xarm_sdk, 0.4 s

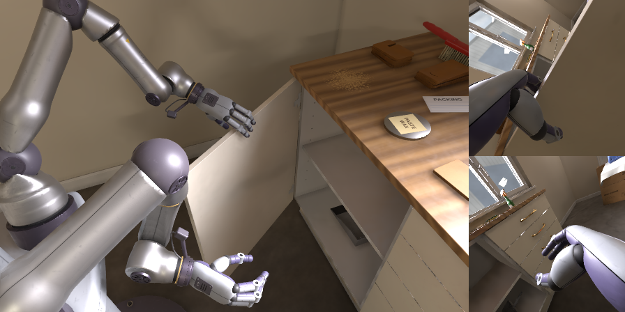R 479 -136 754, 88 22 -42, 24 -97 -1, 40, tips 17 24 137, 25 79 138, 6 80 137, -14 81 134. L 584 271 837, 51 2 -86, -47 85 -25, 79, tips 17 -3 136, 27 -99 138, 6 -100 138, -16 -100 134. Camera 371 -476 1479, 18 69 -70, 94 -33 -8
right.set_servo_cartesian([479.0, -136.3, 754.4, -179.2, -65.2, 13.3])
right.set_gripper_position(320)
right.move_thumb(16.6, 23.5, 136.6)
right.move_index(25.0, 79.5, 137.9)
right.move_middle(5.5, 80.0, 137.4)
right.move_ring(-14.4, 80.6, 133.5)
left.set_servo_cartesian([583.6, 270.6, 837.0, -163.5, 26.0, -143.6])
left.set_gripper_position(640)
left.move_thumb(16.7, -3.3, 136.4)
left.move_index(26.8, -98.6, 138.0)
left.move_middle(5.5, -100.0, 138.0)
left.move_ring(-16.2, -100.1, 133.8)

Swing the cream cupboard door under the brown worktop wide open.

right.set_servo_cartesian([479.1, -136.2, 754.3, -179.2, -65.2, 13.3])
right.set_gripper_position(324)
right.move_thumb(16.7, 23.2, 136.7)
right.move_index(25.4, 80.0, 137.6)
right.move_middle(5.5, 80.1, 137.4)
right.move_ring(-14.8, 80.6, 133.5)
left.set_servo_cartesian([551.3, 361.8, 840.9, -171.9, 29.1, -156.0])
left.set_gripper_position(643)
left.move_index(26.8, -99.2, 137.8)
left.move_middle(5.5, -100.6, 138.0)
left.move_ring(-16.7, -100.6, 133.8)
